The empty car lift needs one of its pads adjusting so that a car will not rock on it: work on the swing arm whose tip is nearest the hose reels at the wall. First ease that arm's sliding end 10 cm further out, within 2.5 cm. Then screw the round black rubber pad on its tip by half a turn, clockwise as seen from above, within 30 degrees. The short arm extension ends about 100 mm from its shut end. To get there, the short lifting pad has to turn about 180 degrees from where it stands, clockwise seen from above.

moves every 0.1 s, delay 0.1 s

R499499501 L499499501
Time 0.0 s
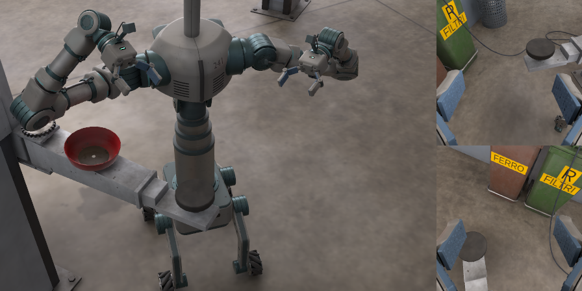C542 R455693521561546435438477425096e371727544 L558727568443530424423513563096e617767659

R499497502 L499497501
R499492502e502496500 L499492502e500496498
R499486503e502491501 L499486502499500500500e499492496
R499481503499500500500e501486502 L499481503e499487497
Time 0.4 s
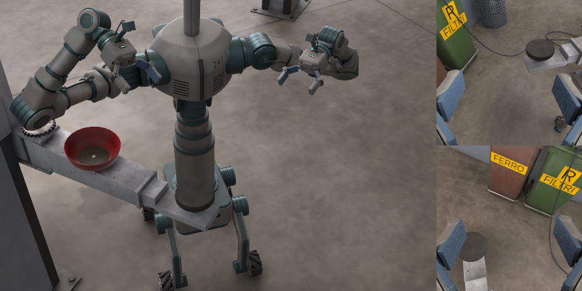C542 R455691521561546435438477425096e371725544 L558724568443530424423513563096e617765658

R499477503e502483502 L499478503e500481498
R499473501e504479501 L500473501e501474498
R499472501e503478502 L500472501e501473499
R499475501e500479503 L499475501e500476500
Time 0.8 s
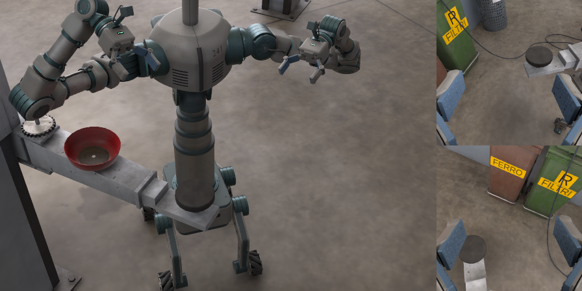C542 R455681522561545435438476425096e372718544 L558715569442530424423513563096e617758658

R499477501e500480503 L499477501e500477500
R499479501e500482503 L499478501e500479500
R500481501e500483503 L500480501e499481501
R500479501e500482503 L500480501e499480501
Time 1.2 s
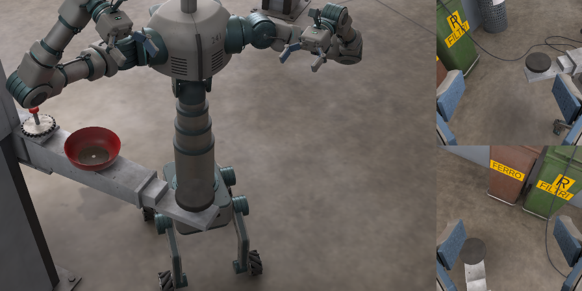C542 R455671522561546435438476425096e372707546 L558705569442530424423513563096e617746658

R499479501e500482502 L499480501e499480500
R499478501e501482502 L499478501e500479500
R499479500e500482502 L500479501e500479500
R499483500e500485502 L500482501e499482500
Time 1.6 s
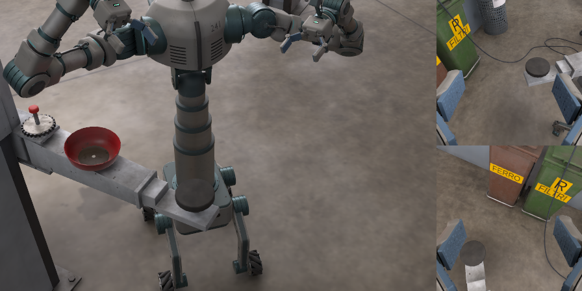C542 R455663522561545435438476425096e372701547 L558697569442530424423513563096e617740658

R499481501e500484501 L499481501e499481500
R499480501e500483502 L499481501e499481500
R499480501e501483501 L499480501e500481499
R499482501e501484501 L499481501e500482499
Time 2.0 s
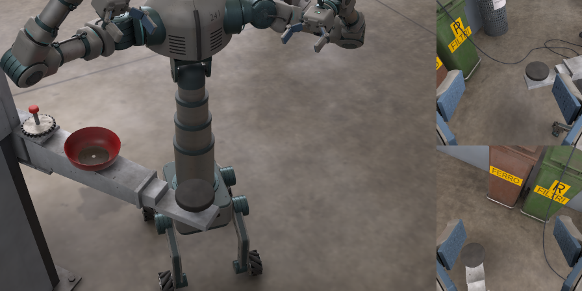C542 R455656522561546435438476425096e372693548 L558690569443530424423513563096e616732658

R500483500e500485501 L500483500e499483499
R499482500e500484501 L500482501e499483499
R499482501e500484501 L499482501e499483499
R499482501e501484500 L499481501e499482499
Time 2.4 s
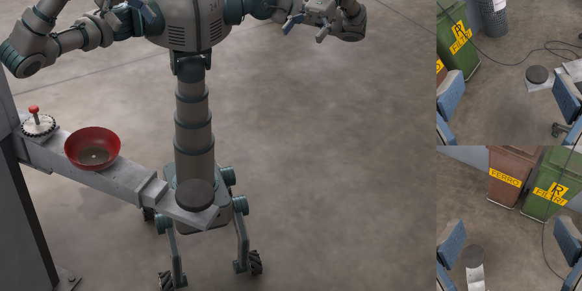C542 R455648521561546435438476425096e372684548 L558682569443530424423513563096e616723658

R499481501e501483500 L499481501e499483498
R499483501e500484501 L499483501e498485498
R500488501e498487501 L499487501e497490498
R499493501 L500493501e497495498
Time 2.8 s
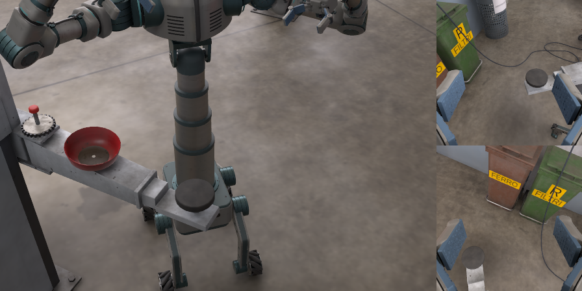C542 R455641521561546435438476425096e372678549 L558675568443530424423513563096e615718657

R499497501501500500500 Le498499498
L499498501501500500500
L499498501
hold
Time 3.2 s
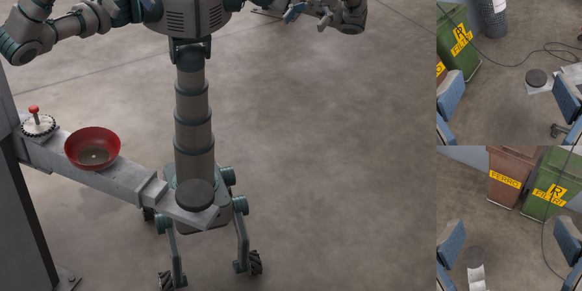C542 R455641521561546435438477425096e372677549 L558675568443531424423512563096e615717657

hold
R498506503500500501500
R498520505502501503500
R497535507504501506500
R496546509505501508500
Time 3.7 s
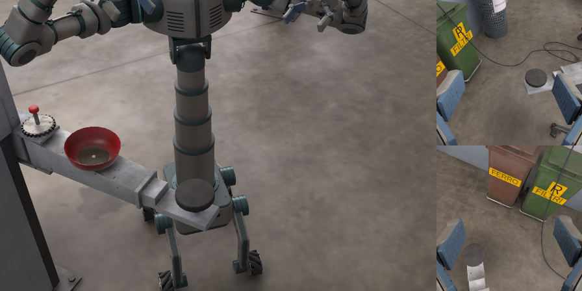C542 R455645522559548436438476425096e370678550 L558675568442530424423512563096e615717657

R495552510506501509500
R495553510506501509500
R496553509506501509500
R496554508506501508500
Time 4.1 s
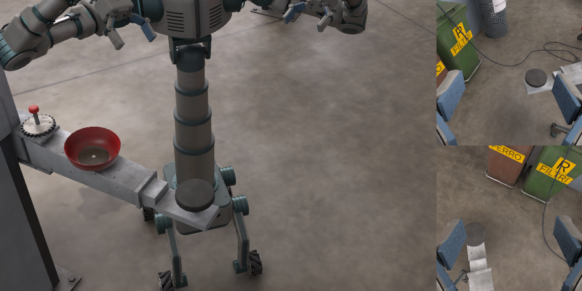C542 R453670526551561439440474424096e363687556 L558675568442531424423512563096e615717657

R497554506506501508500
R497553502505501508500
R498553497505501508500
R499552493505501508500
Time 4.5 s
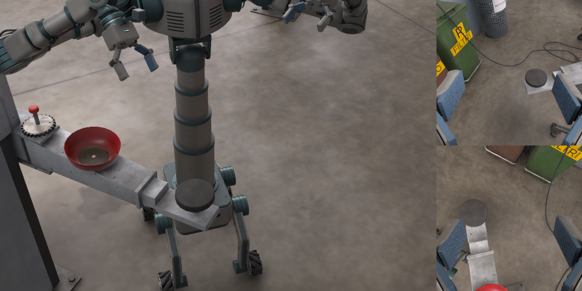C542 R453691527543570443442474423096e360692559 L558675568442531424423512563096e615717657

R499552493505501507500
R499553495505501507500
R499554499504501506500
R499553502504500506500
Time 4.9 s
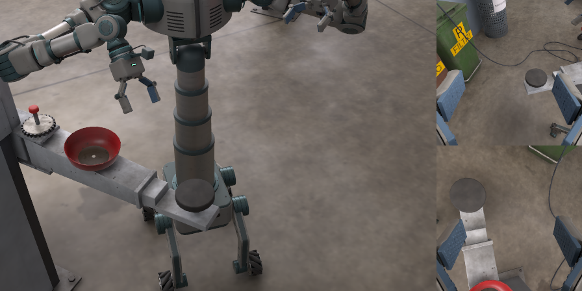C542 R452714524534578448443473422096e360700561 L558675568443531424423512563096e615717657

R498552506504500506500
R498552509504501505500e502516504
R497552513504501505500
R495551517503501505500
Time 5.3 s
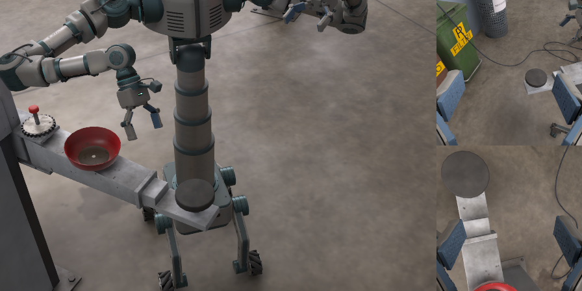C542 R452741527526585454445473421096e360709564 L558675568443531424423512563096e615717657

R495550519503501506500
R494549519504501506500
R495550514505500506500
R497552508504500505500
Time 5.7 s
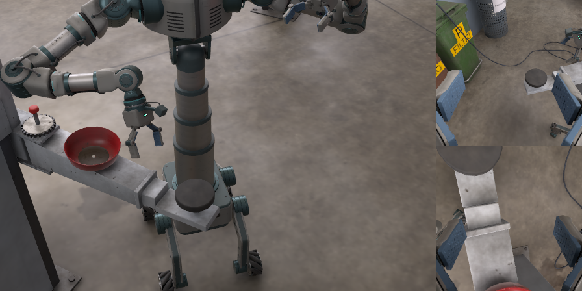C542 R450763534518589458447473420096e361718567 L558675568443531424423512563096e615717657

R498546504503500504500
R498535504503500503500
R499521503502500502500
hold
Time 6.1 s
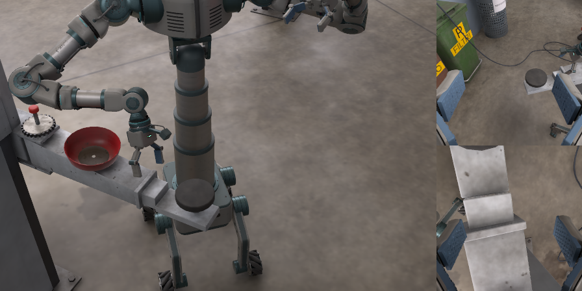C542 R449782536513592463449474418096e364725568 L558675568443531424423512563096e615717657

hold
hold
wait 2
R499497500
hold
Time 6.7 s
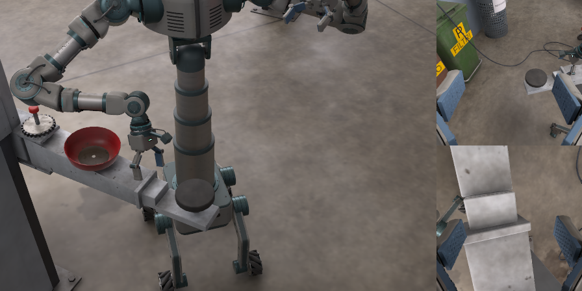C542 R449783536513592463449474418096e364725568 L558675568443530424423512563096e615717657

R499498501
hold
hold
R502509502505498497500e499497499
R504520503510496493500
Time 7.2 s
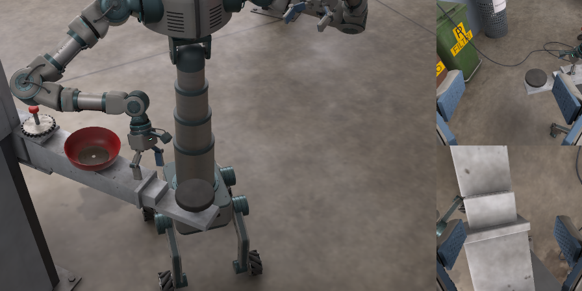C542 R449782536513592463449474418096e364725568 L558675568443530424423512563096e615717657

R505527502512495491500
R505530502511496491500
R504531501509497492500
R504531501506497495500
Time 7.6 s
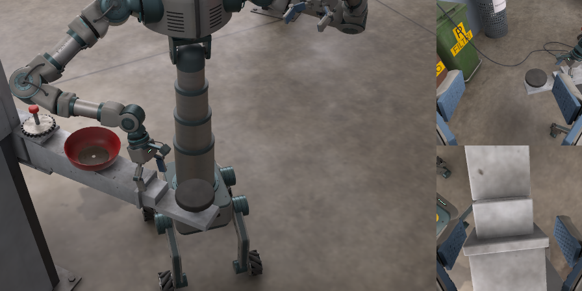C542 R451793536524595479452493413096e363725569 L558675568443530424423512563096e615717657

R503526500
R503521500
R501514500500500499500
R501510501
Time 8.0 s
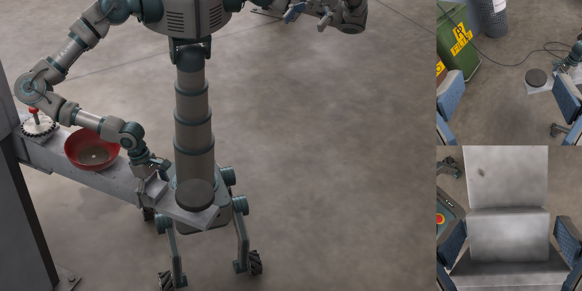C542 R453806536529595485454500411096e366730570 L558675568443531424423512563096e615717657

hold
hold
R499499500
R499499500500500500460
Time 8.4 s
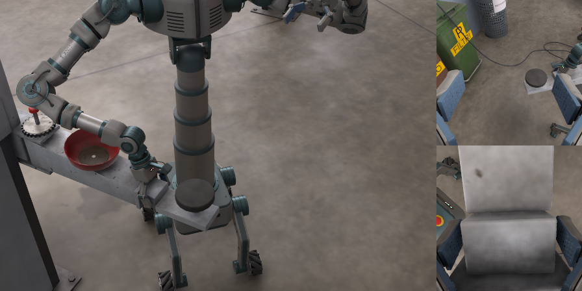C542 R453808536529594485454500411096e366731570 L558675568443530424423512563096e615717657

R499499501500500500460
R499498501500500500460
R499499501500500500460
R499499500499501500490
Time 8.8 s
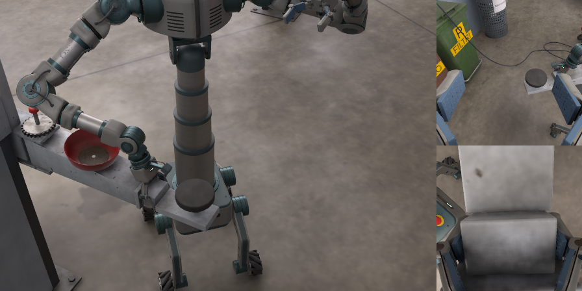C542 R453808536530594485454500411080e366731570 L558675568442530424423512563096e615717657

R499499500499501500490
R499499500500501500490
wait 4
R504498498
R509498495
